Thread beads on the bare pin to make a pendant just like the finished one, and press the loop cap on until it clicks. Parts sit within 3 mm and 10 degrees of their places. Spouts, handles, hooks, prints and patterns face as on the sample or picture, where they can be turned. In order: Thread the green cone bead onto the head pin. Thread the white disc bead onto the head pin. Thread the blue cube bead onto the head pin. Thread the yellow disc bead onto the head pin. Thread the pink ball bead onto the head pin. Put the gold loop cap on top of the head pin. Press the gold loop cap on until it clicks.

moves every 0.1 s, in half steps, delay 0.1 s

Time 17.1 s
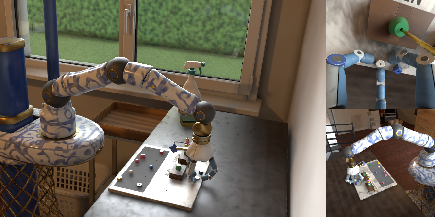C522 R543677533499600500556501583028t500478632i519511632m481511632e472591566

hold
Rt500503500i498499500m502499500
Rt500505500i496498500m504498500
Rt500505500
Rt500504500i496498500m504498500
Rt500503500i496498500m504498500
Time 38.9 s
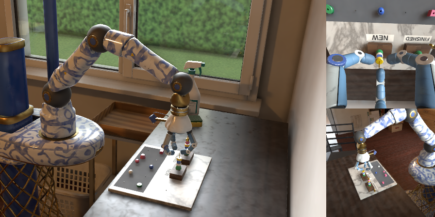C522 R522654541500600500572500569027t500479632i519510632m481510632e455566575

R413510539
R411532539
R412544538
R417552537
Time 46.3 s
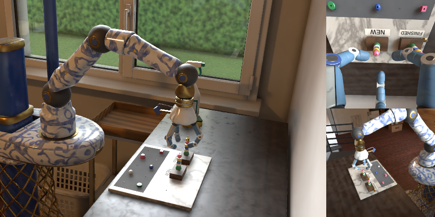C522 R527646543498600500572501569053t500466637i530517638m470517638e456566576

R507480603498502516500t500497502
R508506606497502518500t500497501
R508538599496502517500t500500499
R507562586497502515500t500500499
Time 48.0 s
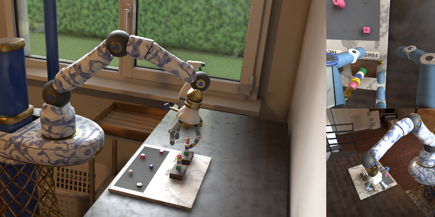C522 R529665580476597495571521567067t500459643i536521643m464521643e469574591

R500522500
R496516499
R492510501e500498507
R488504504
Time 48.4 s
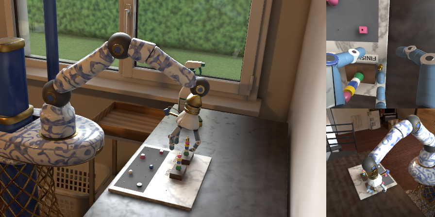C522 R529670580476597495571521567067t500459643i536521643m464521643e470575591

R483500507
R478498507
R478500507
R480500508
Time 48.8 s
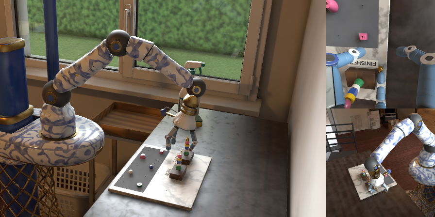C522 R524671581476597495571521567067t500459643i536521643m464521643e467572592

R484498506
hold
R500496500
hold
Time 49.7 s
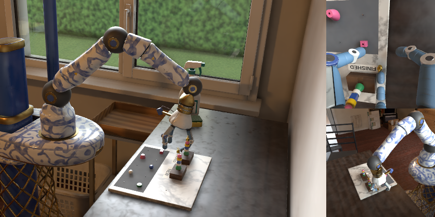C522 R522670582476597495571521567067t500459643i536521643m464521643e466571592

R504492498503496492500t500513490i490494490m510494490
R505492496503494492500i491494493m510495493
R506492495503494492500i491495497m509495497
R508490496503494492500i494497499m506497499
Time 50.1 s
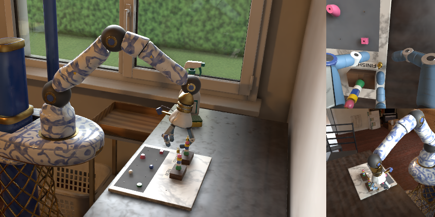C522 R523669581480598496570517570044t500470634i526515634m474515634e464569592

R508490496504494491500t500502499i495497499m505497499
R508492496503494490500t500505500i496497500m504497500
R507494493501494491500t500506500
R509494494503494492500t500502499i499499499m501499499
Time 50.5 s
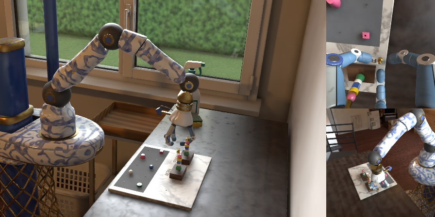C522 R525667580487599498568511573031t500474632i520511633m480511632e462567590

R511498495503494492500t500503498i496498497m504498497
R508502496501494491500t500502500i499500500m501500500
R504506498501494491500t500501500i497499499m502499499
R501508498503496492500t500502500i496498499m504498499
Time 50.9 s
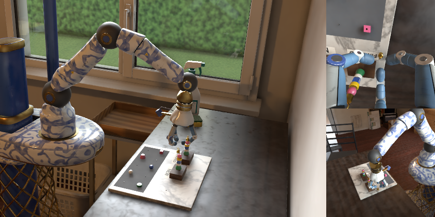C522 R528667579494600499564505576023t500479632i517510632m483509631e460566589

R501508498502496494500t500500501i500500501m500500501
R501506498501496496500t500501501i502501502m498501502
R500504500501498496500i503502502
hold
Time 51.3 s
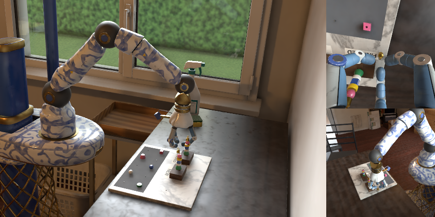C522 R528669579498600500562502578023t500480633i516509632m484509632e459565588

Ri501500500
hold
hold
R500508500
R500516500
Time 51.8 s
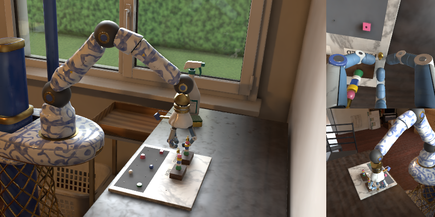C522 R528669579499600500562501578024t500480633i517510633m483510633e459565588

R500518500
R500516500
R500514500
R500514500
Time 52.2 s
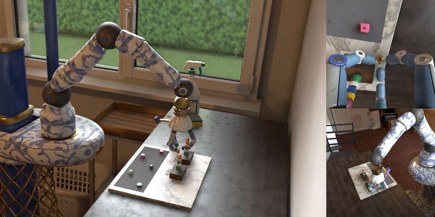C522 R528673579499600500562501578024t500480633i517510633m483510633e460566588

R500512500
R500512500t500503500i497499500m503498500
R500510500t500505500i495498500m505497500
R500508500t500505500
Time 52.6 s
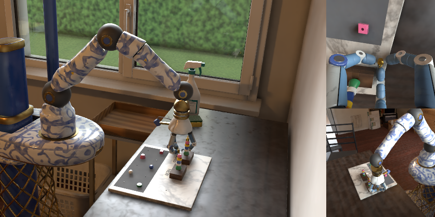C522 R528676579499600500562501578021t500481633i516509633m484509633e461567588

Rt500504500i495497500m505497500
Rt500504500i496497500m505497500
Rt500504500i496497500
Rt500500499i499499499m501499499
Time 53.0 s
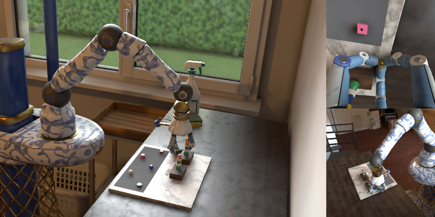C522 R528676579499600500562501578010t500487633i511507633m489506633e462568588

Rt500501498i496498497m503498497
Rt500502497i496497496m504498496
R500498500t500504498i495497497m505498497
R500484500500506500500t500503499
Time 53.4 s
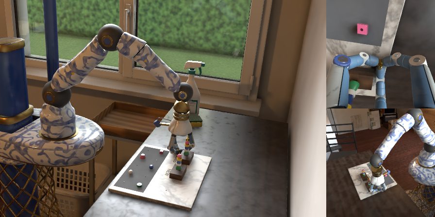C522 R528676579499600500562501578008t500487632i510506632m490505632e462568588

R500466500500516500500
R500446500500524500500
R500432500500530500500
R501424498500534500500
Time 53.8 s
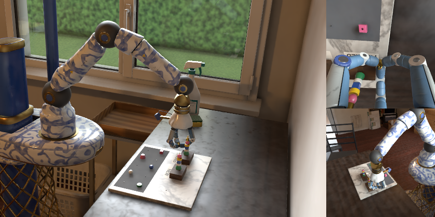C522 R528666579499600500574501567008t500487632i510506632m490505632e458564590

R499426494500536500500
R498432479500536500500
R497440463502536501500
R498454444502536501500
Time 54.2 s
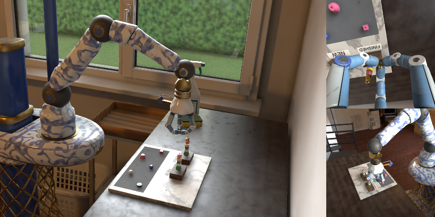C522 R528653576499600500588501548008t500487632i510506632m490505632e454561591

R499470433500534500500
R498486427500534500500
R496496426500534500500
R497504424500534500500
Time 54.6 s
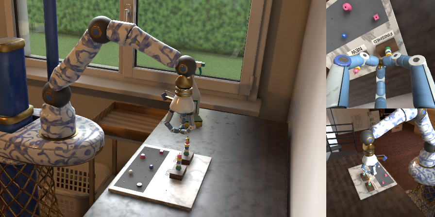C522 R527647562499600501597501524008t500487632i510506632m490505632e454561588

R499508426500534500500
R496512426497536500500
R497514429497534500500
R496514443500528500500
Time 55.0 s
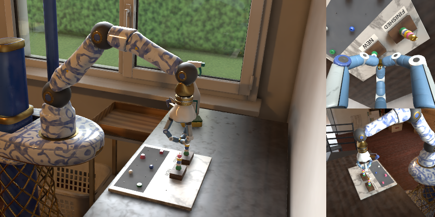C522 R527649546499600500600501498008t500487632i510506632m490505632e457565582

R499512460500520500500
R499506477498510499500
hold
hold
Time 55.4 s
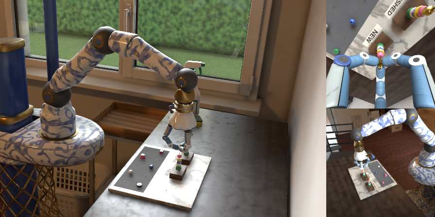C522 R527651539499600501599501486008t500487632i510506632m490505632e459568578

hold
hold
R502504501500494500500
R502506501500490500500
R500508500500490500500
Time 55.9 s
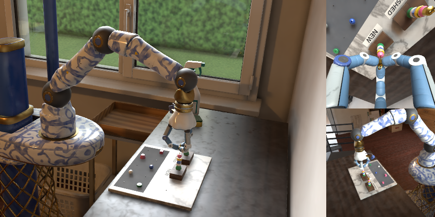C522 R527652539499600500599501488008t500487632i510506632m490505632e459568578

R500510500500494500500
R500510500
R500510500t500503498i496497497m503497498
R500510500
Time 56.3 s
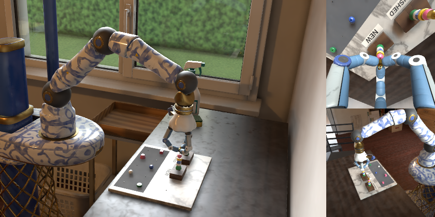C522 R527654539499600500600501493008t500487632i510506632m490505632e459569578

R500510500
hold
hold
hold
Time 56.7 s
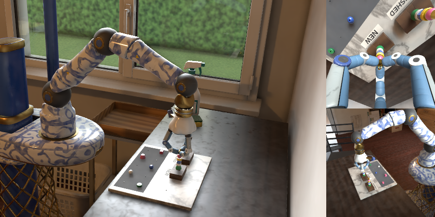C522 R527656539499600500600501493008t500487632i510506632m490505632e460569577

R500500500t500501499i498499499m502499499
Rt500500501i499500500m501500500
Rt500499500i501500500m499500500
Rt500498500i502501500m498501500
Rt500498499i502501499
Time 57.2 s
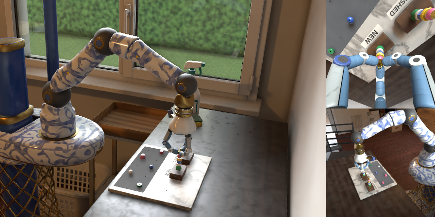C522 R527656539499600500600501493009t500486633i510506633m489505633e460569578

Rt500497500i502501500m498501500
Rt500498500i503501500m497502500
Rt500499500i502501500m498502500
hold
R500498500
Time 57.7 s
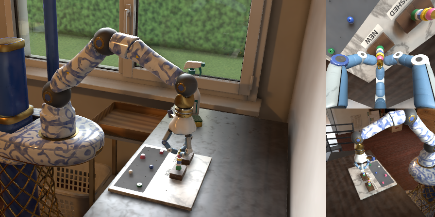C522 R527656539499600500600501493016t500483632i514508632m486507633e460569578

R500494500500504500500
R497486500500510500500
R497482500500518500500
R497478500500524500500
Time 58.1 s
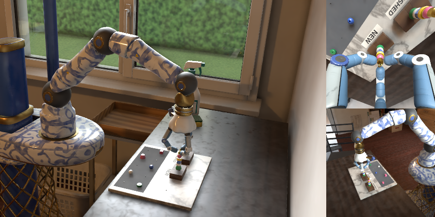C522 R527653539499600500599501485017t500483632i514508632m486508633e459568578

R500478500500524500500
R500480500500522500500
R500488500500516500500
R500494500
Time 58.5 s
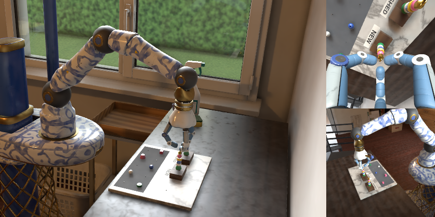C522 R526649539499600500595501470017t500483632i514508632m486508633e459568579

hold
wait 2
R500502500t500505500i496498500m505498499
hold
R500504500m505498500
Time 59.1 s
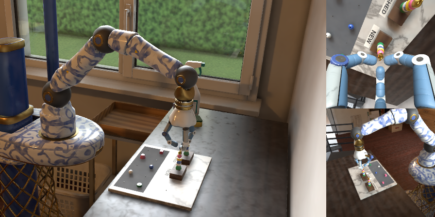C522 R527649539499600500595501470013t500486632i513507632m487507633e459568579

R500504500t500504500i496498500m504498500
R500504500t500504500i496498500m504498500
R499504502t500504500i496498500m504497500
R499506502t500504500i496497500m504497500
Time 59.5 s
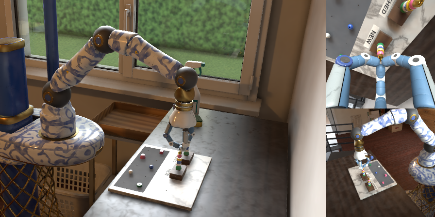C522 R527650539499600500595501470004t500490632i509505632m492505633e459568579

R500508500t500504500i496497500m504498500
R500510500t500501499i498499498m502499498
R500514500t500503497i495498496m505497495
R500518500
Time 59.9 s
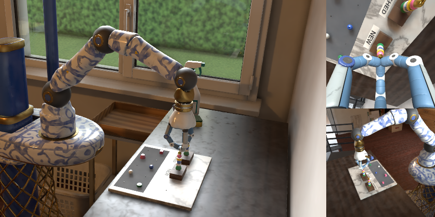C522 R526651539499600500595501470000t500492633i507504633m493504634e459568579

R500518500m505497497
R500522500t500503499
R500524500
R500524500
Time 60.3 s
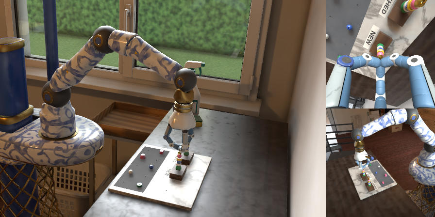C522 R526652539500600500595500470000t500492631i507504631m493504632e459568579

hold
hold
R500514500
R500504500t500503499i496498499m504498499
R500496500t500501500i499499500m502499500
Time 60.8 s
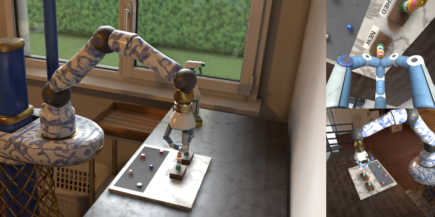C522 R526652539499600500595501470000t500492632i507504631m493504632e459568579

R500490500t500499500i500500499m500500499
Rt500498499i501501499m498501499
Rt500493500i506504500m493504500
R500502500i506504501
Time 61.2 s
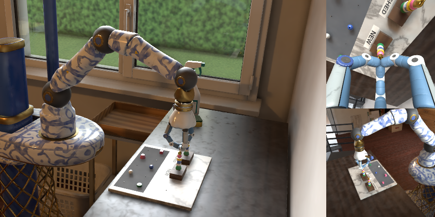C522 R526651539499600500595501470003t500490632i508504631m492504631e459568579

R500508500t500495501
R500516500i503502501m498502501
R500522500t500503501i498499501m502499501
R500524500t500505500i496498500m504498500
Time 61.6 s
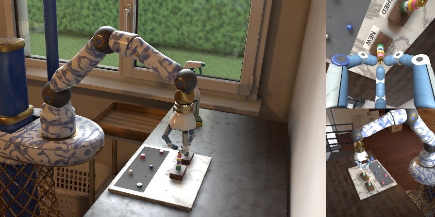C522 R527654539499600500595501470015t500485633i513508632m487508632e460568579

R500522500t500505500i496498500m504498500
Rt500501499i499499499m501500499
Rt500502498i497498498m503498498
R500502500t500504497i494497496m506497496
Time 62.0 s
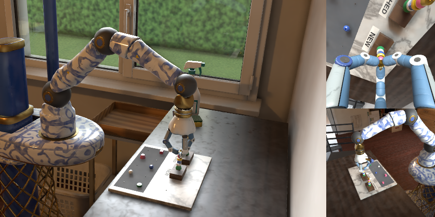C522 R527656539499600500595501470008t500489632i511506632m489506632e460569579

Rt500505497i493496495m507496495
hold
R500498500i494497496m506497496
R500496500
R500494500
hold
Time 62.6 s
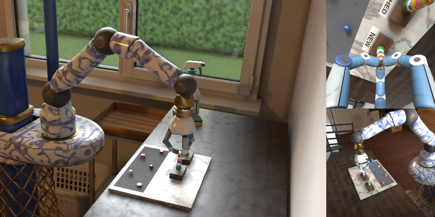C522 R527656539499600500595501470007t500489632i511506632m489506631e460569579

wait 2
R501502498t500502499i497499498m503498498
R501504498t500499500i499500500m501500500
R500504500i501500500m499500500
Rt500498500i501501500m499501500
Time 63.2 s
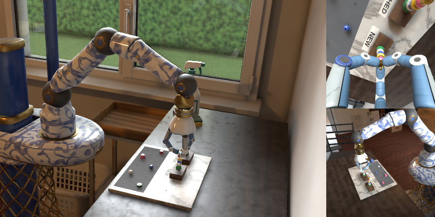C522 R527656539499600500595501470008t500489632i511506632m489506632e460569579

R498498499t500498500i502501500m498501500
R498494499t500497500i503502500m498502500
R500488500t500491500i508504500m492505500
R499480502t500486500i512507500m488507500
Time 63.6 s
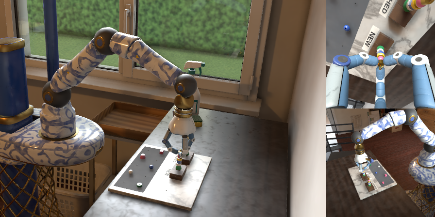C522 R526656539499600500595501470014t500485632i514508632m487507632e460569579

R499470502496500492500t500486502i511507501m489507501
R496460502491500481500m492505501
R492458504487500474500t500496500
R488462506485500470500
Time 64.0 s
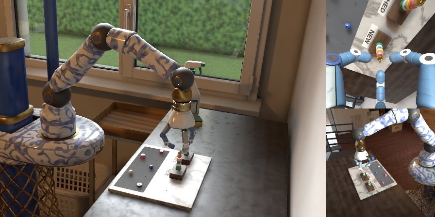C522 R526649539508600496595491470042t500471634i525514633m475514633e452562582

R484464508483500468500
R479466509483500468500
R474468513483500468500
R468468517483500468500
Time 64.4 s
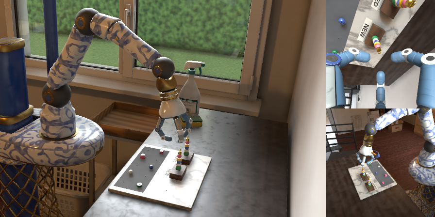C522 R523641541531594484590466473044t500470632i525515633m474515633e436552590

R461468521482500470500
R457468523484500471500
R459474523487500474500
R467482518491500481500
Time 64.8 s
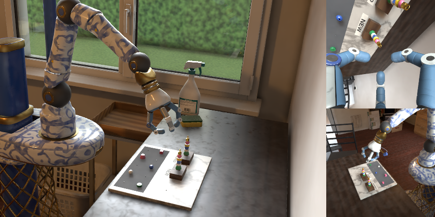C522 R516634545551582473580443478044t500470632i525515633m474515633e418546598

R483490510494500491500
hold
R500500500
hold
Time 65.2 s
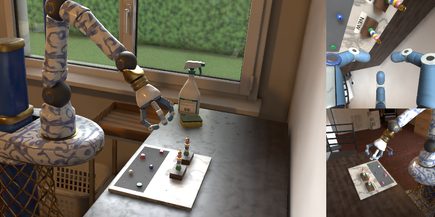C522 R513632547556577470576437481044t500470632i525515633m474515633e414546600

hold
hold
hold
hold
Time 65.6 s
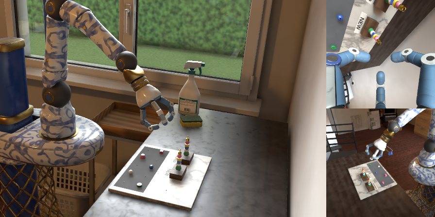C522 R513632547556577470576438481044t500470632i525515633m474515633e414546600

hold
hold
hold
hold
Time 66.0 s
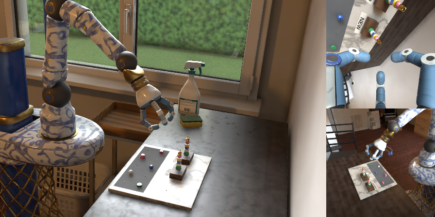C522 R513633547556577470576438481044t500470632i525515633m474515633e414546600

done
